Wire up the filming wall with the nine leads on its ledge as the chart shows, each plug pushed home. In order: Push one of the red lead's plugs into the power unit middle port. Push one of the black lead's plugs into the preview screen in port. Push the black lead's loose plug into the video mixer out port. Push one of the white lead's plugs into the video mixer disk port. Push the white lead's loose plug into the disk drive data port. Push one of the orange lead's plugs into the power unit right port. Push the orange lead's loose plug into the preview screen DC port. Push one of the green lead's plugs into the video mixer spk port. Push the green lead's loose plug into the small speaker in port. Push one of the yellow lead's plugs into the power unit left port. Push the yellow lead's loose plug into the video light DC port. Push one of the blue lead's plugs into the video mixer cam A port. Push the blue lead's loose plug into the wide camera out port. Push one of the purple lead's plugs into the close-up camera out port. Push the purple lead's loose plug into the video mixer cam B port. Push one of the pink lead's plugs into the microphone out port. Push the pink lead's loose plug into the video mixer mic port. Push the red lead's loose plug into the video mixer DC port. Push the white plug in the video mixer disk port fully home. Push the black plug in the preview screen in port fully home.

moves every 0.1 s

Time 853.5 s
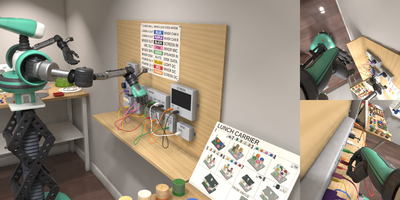C516 R490634687522595523545511412000t517539607i519552608m507545562r490543556l478542550e412580634 L364581808578520441505404473020t515471624i521436625m504435625r488435622l472433609e249578814

hold
hold
R502499501
R503499502
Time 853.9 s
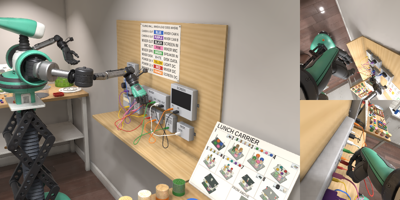C516 R490634687522595523545511412000t517539607i519552608m507545562r490543556l478542550e412580634 L364581808578520441505404473020t515471624i521436625m504435625r488435622l472433609e249578814

R503496502500499500500
R503494502500498500500
R503493503500497500500
R503493504
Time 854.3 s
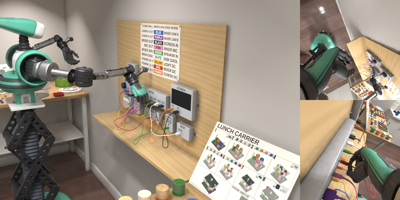C516 R490633687521595523547511413000t516539607i519552608m507545562r490543556l478542550e412580634 L364581808578520441505404473020t515471624i521436625m504435625r488435622l472433609e249578814

R504493504501498499500
R504495505
R504496504
hold
